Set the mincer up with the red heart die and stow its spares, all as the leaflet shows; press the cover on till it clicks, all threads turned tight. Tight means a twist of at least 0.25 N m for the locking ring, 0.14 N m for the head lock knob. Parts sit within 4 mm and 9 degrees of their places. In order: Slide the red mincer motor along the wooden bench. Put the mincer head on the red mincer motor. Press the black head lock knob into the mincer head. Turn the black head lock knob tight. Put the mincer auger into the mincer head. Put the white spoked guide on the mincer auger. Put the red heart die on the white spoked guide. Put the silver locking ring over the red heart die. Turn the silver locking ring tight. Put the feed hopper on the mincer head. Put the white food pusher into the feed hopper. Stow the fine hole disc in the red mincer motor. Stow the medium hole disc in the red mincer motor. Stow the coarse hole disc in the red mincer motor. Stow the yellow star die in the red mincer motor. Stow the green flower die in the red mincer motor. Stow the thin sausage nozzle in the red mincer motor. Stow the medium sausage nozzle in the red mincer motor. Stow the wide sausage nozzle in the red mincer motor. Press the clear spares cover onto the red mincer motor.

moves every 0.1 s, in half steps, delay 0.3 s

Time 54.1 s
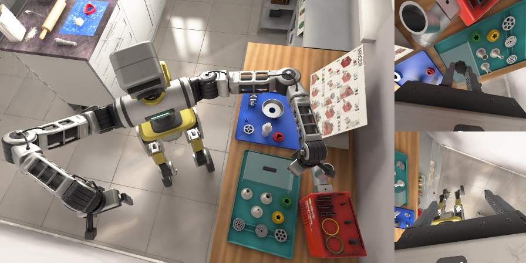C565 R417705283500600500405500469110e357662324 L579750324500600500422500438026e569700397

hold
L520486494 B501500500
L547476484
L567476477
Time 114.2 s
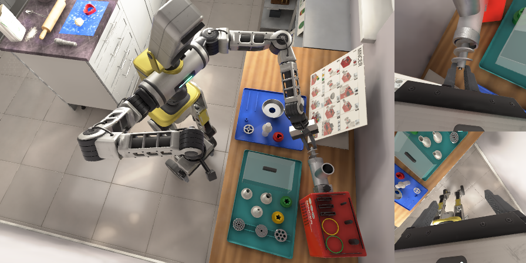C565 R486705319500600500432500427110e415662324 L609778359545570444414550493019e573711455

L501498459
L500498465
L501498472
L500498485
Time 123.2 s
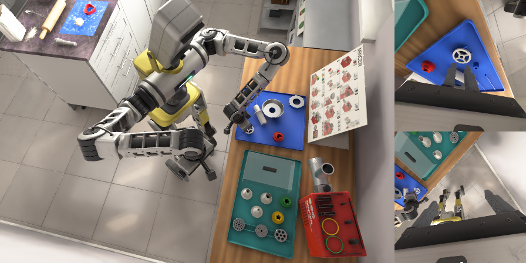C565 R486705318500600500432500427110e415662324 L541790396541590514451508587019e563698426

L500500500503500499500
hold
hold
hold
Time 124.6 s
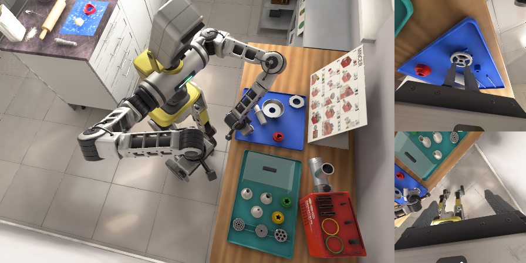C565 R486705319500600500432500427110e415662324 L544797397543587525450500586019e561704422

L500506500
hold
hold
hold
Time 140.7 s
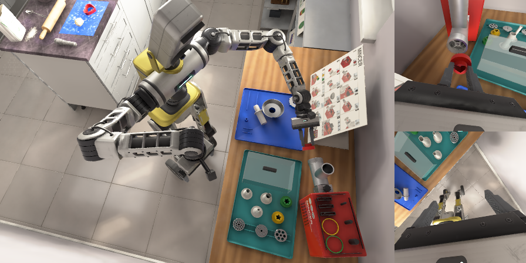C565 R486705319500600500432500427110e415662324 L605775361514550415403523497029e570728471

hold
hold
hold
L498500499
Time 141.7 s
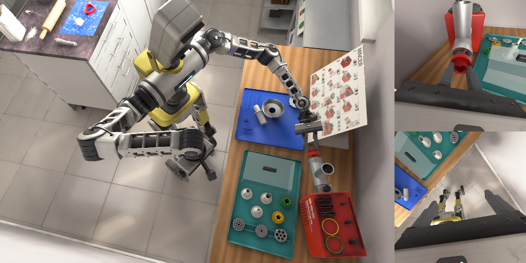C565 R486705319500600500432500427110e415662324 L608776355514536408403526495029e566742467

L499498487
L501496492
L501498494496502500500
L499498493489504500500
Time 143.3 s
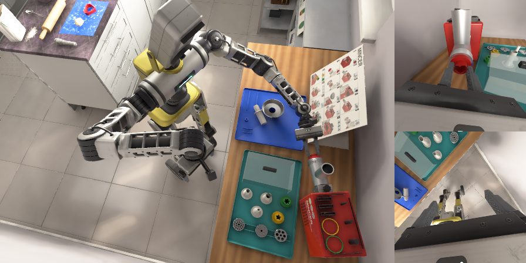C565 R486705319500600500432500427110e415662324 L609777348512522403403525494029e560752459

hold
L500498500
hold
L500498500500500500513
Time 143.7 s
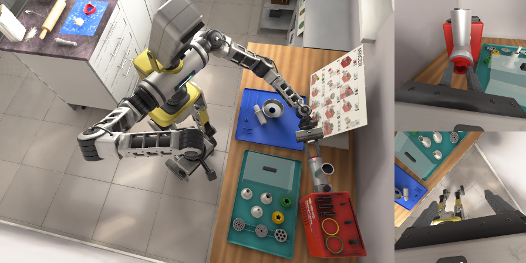C565 R486705319500600500432500427110e415662324 L609777346512522403403525494029e560752456

hold
L500500500
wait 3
L499500517
L499500532
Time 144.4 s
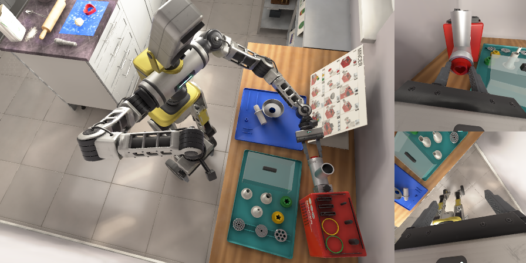C565 R486705319500600500432500427110e415662324 L609776346512522403403525494042e560751456

L499500541
L499502537
L498502523
L499500508
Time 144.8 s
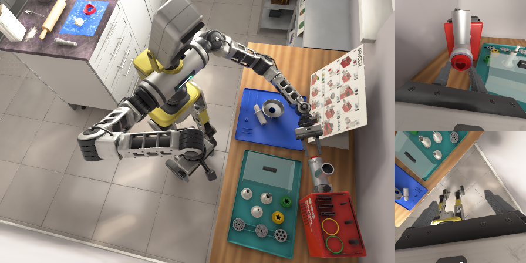C565 R486705318500600500432500427110e415662324 L609776350512522403403525494042e560752460

hold
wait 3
L500500500
hold
hold
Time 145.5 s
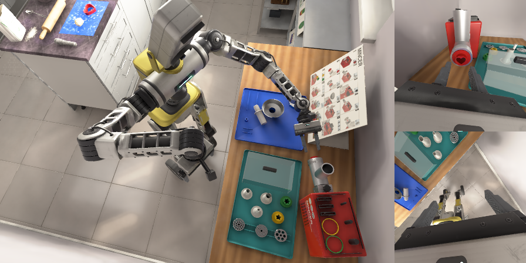C565 R486705319500600500432500427110e415662324 L608777355512522403403525494042e560752465

L502486521511496505500
L503474543522490510514
L505480563529486513500
L500496572534484517500
L504502580537482521511e522398549
L502510593541480525500e507418547
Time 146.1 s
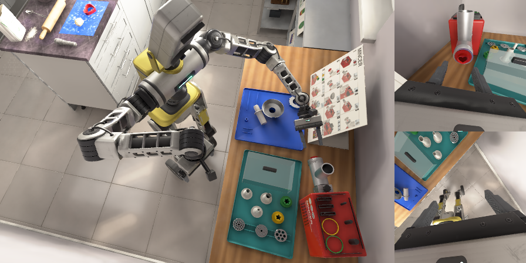C565 R486705318500600500432500427110e415661324 L609774359514530406403522492057e564744472

L502516604548478526510e498438543
L501518610550476526500
L500522612550474526511
L499524611551474527500
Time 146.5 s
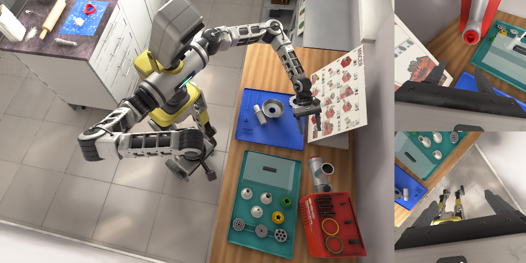C565 R486705318500600500432500427110e415662324 L609774380520560423402510483077e569722483

L497524610551476527504
L497528610550476526500
L495532609550478526500
L496536603548478526500
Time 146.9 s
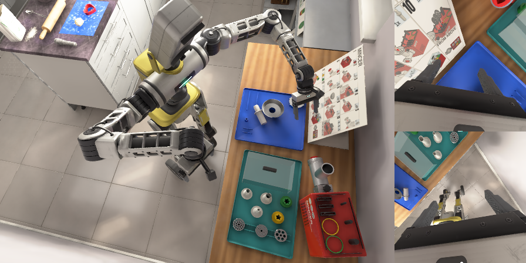C565 R486705319500600500432500427110e415662324 L609778404518587454406501466092e567715491

L493538589540480522500
L495536561528488517500
L495532535517494510500
L498520514
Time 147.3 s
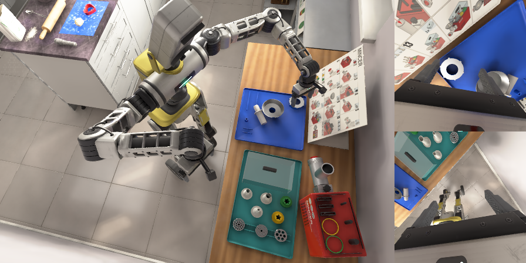C565 R486705319500600500432500427110e415662324 L609785427506599489413500451092e567714492

L498508504504498502500
hold
hold
hold
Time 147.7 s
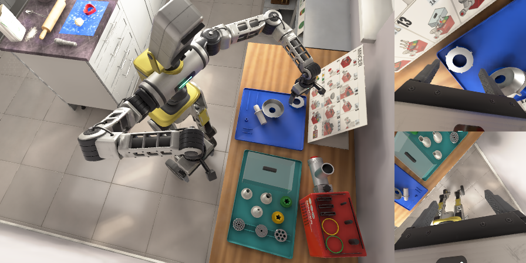C565 R486705318500600500432500427110e415662324 L608790434500600500416500446092e567715490

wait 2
L500500500500490500500
L502502501500478500500
L502504501500468500500
L501504498500464500500
L501504498500462500500
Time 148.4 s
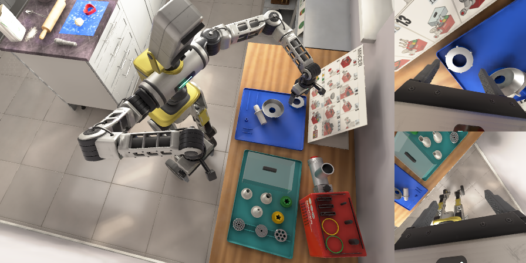C565 R486705319500600500432500427110e415662324 L608790433500600500417500444092e567715489

L502508501500464500500
L502528501500476500500e501502494
L500546500500490500500e503506488
L499544502
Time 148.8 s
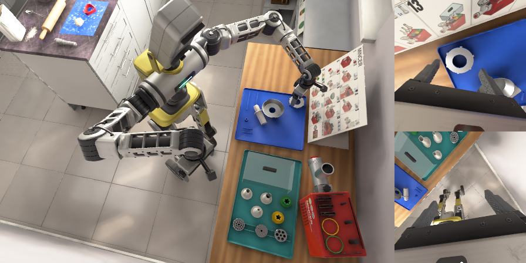C565 R486705319500600500432500427110e415662324 L608791433500600500435500424092e568716489

L500528500
L500512500
hold
hold
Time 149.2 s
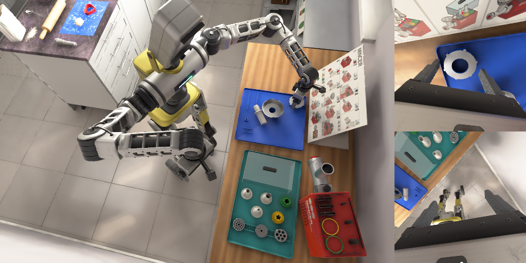C565 R486705318500600500432500427110e415662324 L609799434499600500443500418092e568717487

L500498500500500500460
L501498498500500500460
L501500498500498500460
L500500500500500500490
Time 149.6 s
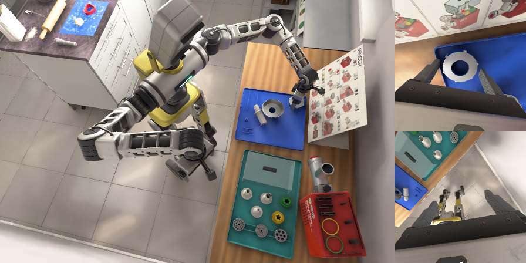C565 R486705319500600500432500427110e415662324 L609801434499600500443500418092e568718486

L500500500500500500490
L500500500500500500490
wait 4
L500474496497502501500
L499450488493506506500
L494444464479518517500
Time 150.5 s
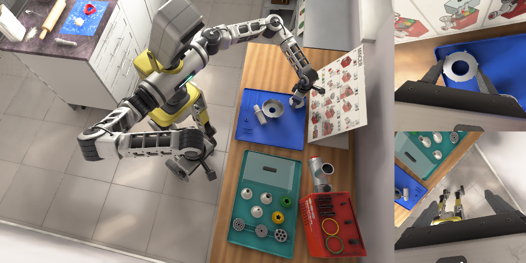C565 R486705319500600500432500427110e415662324 L609800433499600500444500417075e568718486

L491452441465532528500
L491462428456536531500
L490470423448534527500
L491472422444530523500
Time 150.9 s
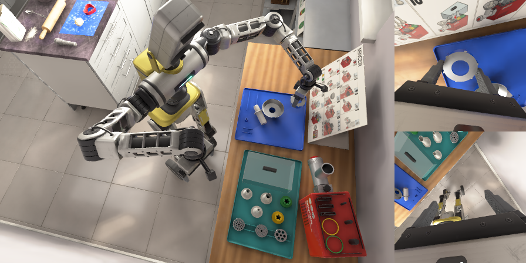C565 R486705319500600500432500427110e415662324 L608792430493600493439490422075e568716487

L492472420440526517500
L495474419436520511500
L495476417435514508500
L496476415433506503500
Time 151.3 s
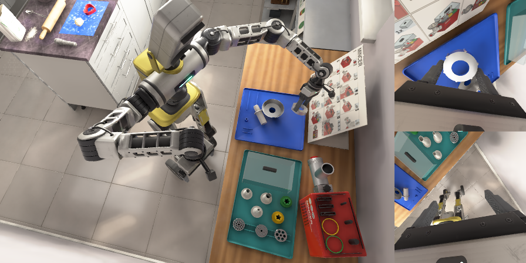C565 R486705319500600500432500427110e415662324 L606786416471590467428456446075e570720479

L500476412434498497500
L503478409433488492500
L504480408437482489500
L506482404441472485500
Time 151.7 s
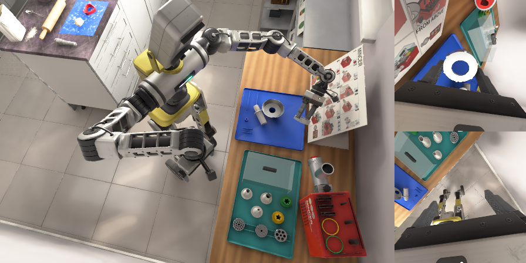C565 R486705319500600500432500427110e415662324 L605780398457562435428433483075e570729471

L509484401446464483500
L510494399455458482500
L510502404466456483500
L507512424481466489500
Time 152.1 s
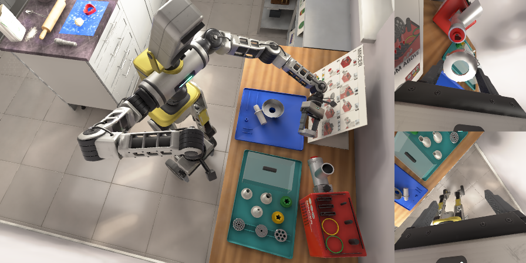C565 R486705318500600500432500427110e415662324 L606775375471522407422438509075e566741467

L505514450492480494500
L501510472497490497500
L500504489498496499500
hold
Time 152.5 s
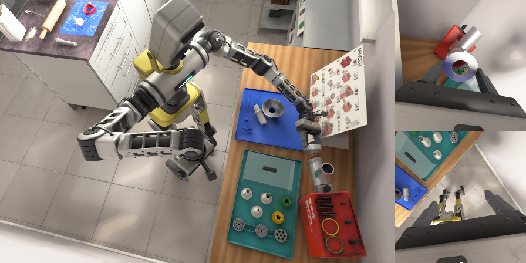C565 R486705318500600500432500427110e415662324 L608776356501499400414448500075e559753459

hold
hold
hold
hold
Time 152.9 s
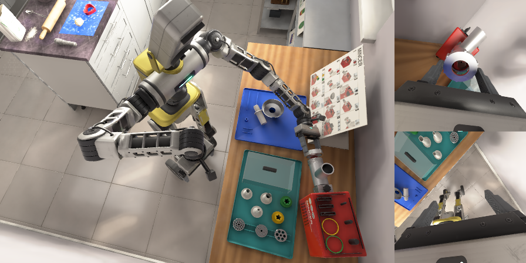C565 R486705319500600500432500427110e415662324 L608777352505497400414449497075e557755456

L499500487
L501500474499502502500
L501500474
L501498483501500503500
L500498491
hold
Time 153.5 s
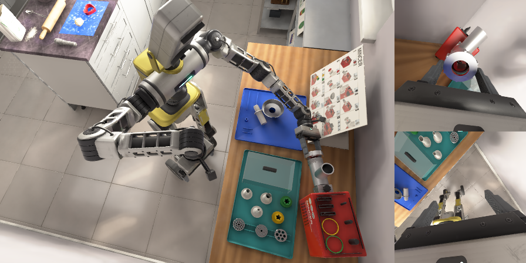C565 R486705319500600500432500427110e415662324 L608777350505496400414449498075e557755452

hold
hold
L500500496
L502500490
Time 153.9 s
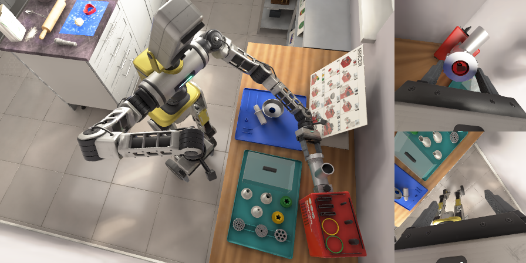C565 R486705318500600500432500427110e415662324 L608777347505497400415448498075e557754449

hold
hold
L499498497
hold
L499498497500500491500
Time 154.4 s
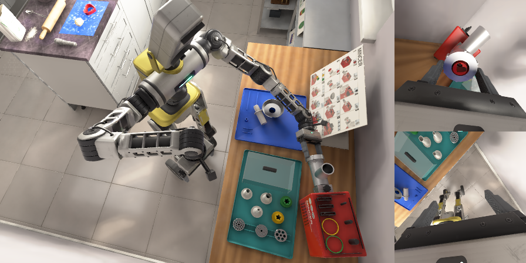C565 R486705318500600500432500427110e415662324 L609777346504497400415448498075e557754448

L499498497501498452500
L499498497504496412500
L501498498504496392500
L502498496504496388500
L502498496504496388500e496500494
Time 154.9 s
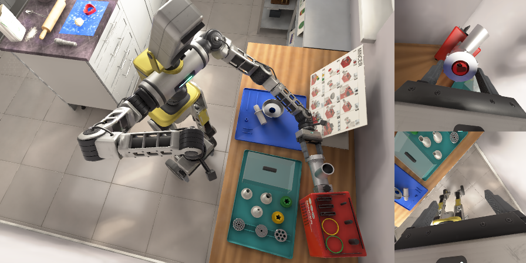C565 R486705319500600500432500427110e415662324 L609777346505497400408461497075e557754448

L499498497505496395500
L501498498503498434500
L499498497501500483514
L499498497496500542500
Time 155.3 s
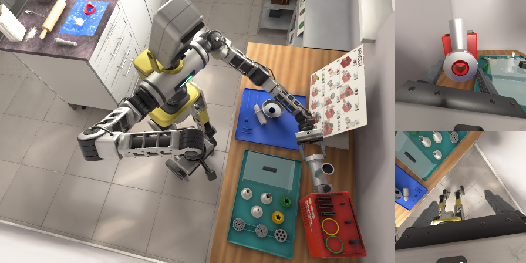C565 R486705319500600500432500427110e415662324 L609777346505497400409540495075e556755447

L501502498496502588500
L501502498496504608500
L500500496494504611500
L498502495494504611500
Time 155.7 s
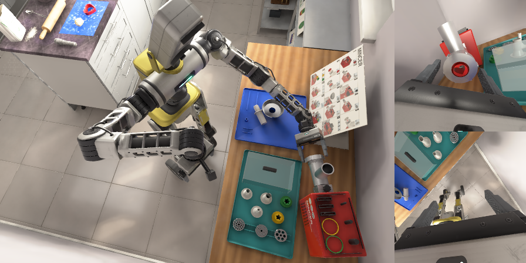C565 R486705318500600500432500427110e415662324 L609776345505497400416554494089e556755446

L499500493495504605500
L500498496497502565500
L501500498500500515460
L500502500502498457460
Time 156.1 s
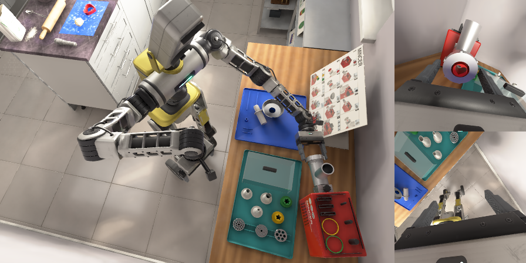C565 R486705319500600500432500427110e415662324 L609777345504497400403475497089e557753446

L500500500504496412460
L500500500506496393490
L501500498506496389490
L501500498506496389490
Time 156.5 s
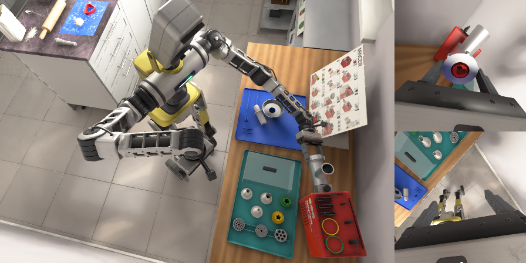C565 R486705319500600500432500427110e415662324 L609777344505497400411454497075e557753445

L503500499505496395500
L503500499503498434500
L503500499500498485514
L500500500498500543500
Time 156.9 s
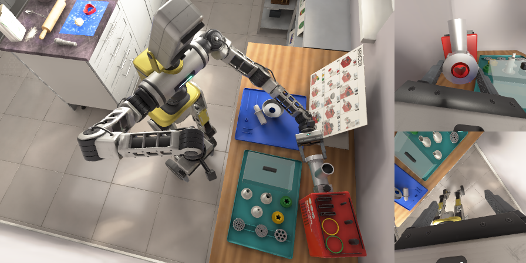C565 R486705319500600500432500427110e415662324 L609777344505497400409541495075e556755444

L498500499496502588500
L500500500493504609500
L500500500494504611500
L499502502494504611500
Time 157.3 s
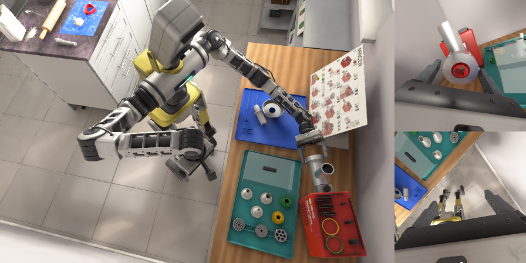C565 R486705318500600500432500427110e415662324 L609777344505497400416554494089e555755444

L499500502496504603500
L500500500497502565500
L500498500500500515460
L500500500502498457460
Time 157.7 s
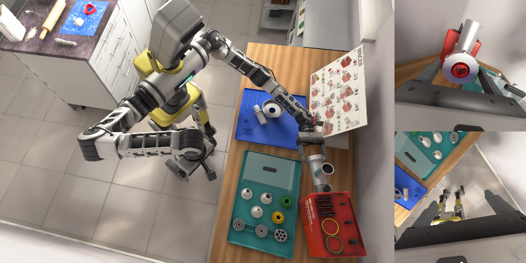C565 R486705318500600500432500427110e415662324 L609777344505497400401485496089e556754445

L500500500504498412460
L501500498504496392490e499500497
L501500498506496389490
L503500499506496389490
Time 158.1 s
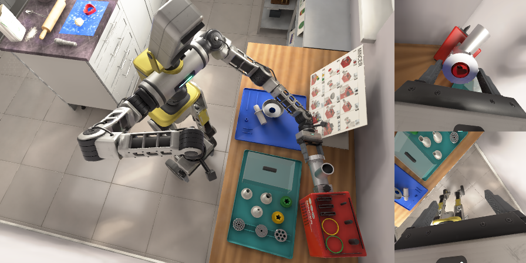C565 R486705319500600500432500427110e415662324 L609777344505497400408461497081e557754445

L503500499505496395500
L503500499503496434500
L501500498500498485510
L501500498496500542509
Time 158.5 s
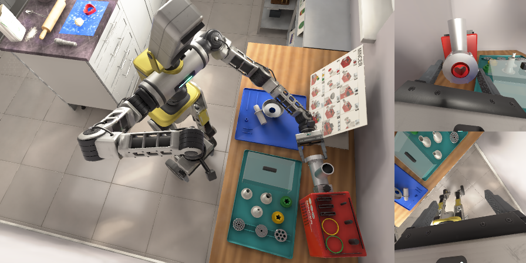C565 R486705319500600500432500427110e415662324 L609777344504497400409540495081e556754444

L500500500496502588500
L500500500495502609500
L500500500494502611500
L497500501494504611500
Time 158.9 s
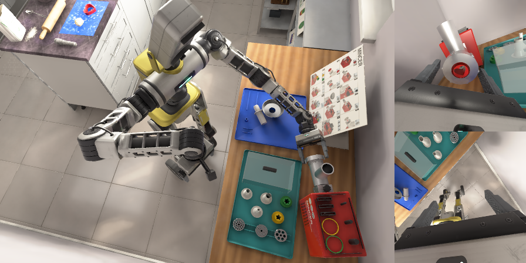C565 R486705319500600500432500427110e415662324 L609777344504497400416554495089e556754444

L499500502495504605500
L500500500497502565500
L500500500500500515460
L500500500502498457460
